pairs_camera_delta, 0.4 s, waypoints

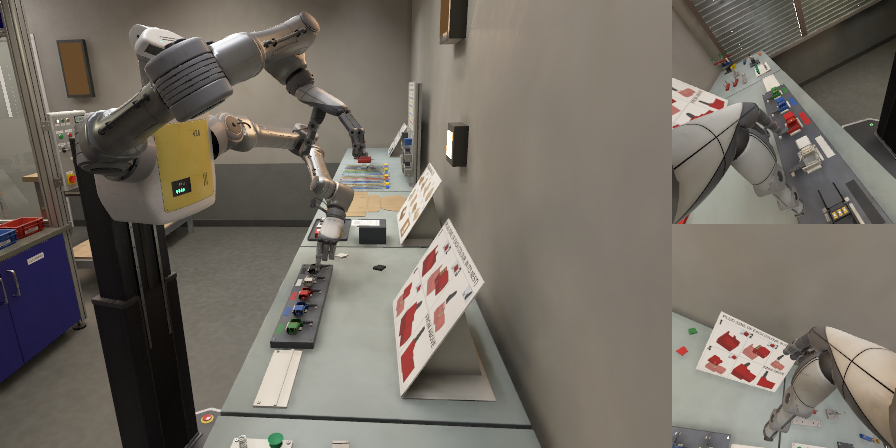R -8 -167 1010, 2 95 30, 95 7 -31, 104, tips 9 -10 133, 25 112 135, 7 113 135, -11 113 131. L -49 123 1431, -18 94 28, 10 -26 96, 73, tips 9 10 133, 17 -112 134, 7 -47 81, -11 -44 71. Base. Camera 1475, -3 -95 -30

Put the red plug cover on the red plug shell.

R: position x=+0 y=+0 z=+0 rotation rx=+0.0 ry=+0.0 rz=-0.1 | L: position x=+38 y=-2 z=-4 rotation rx=-0.1 ry=-9.8 rz=-1.6 grip=-15 thumb thumb_x=+2 thumb_y=-13 thumb_z=+1 index index_x=+0 index_y=+9 index_z=+1 middle middle_x=+0 middle_y=+0 middle_z=+0 ring ring_x=+0 ring_y=+0 ring_z=+0 | base forward=+0 left=+0 turn_left=+0.0
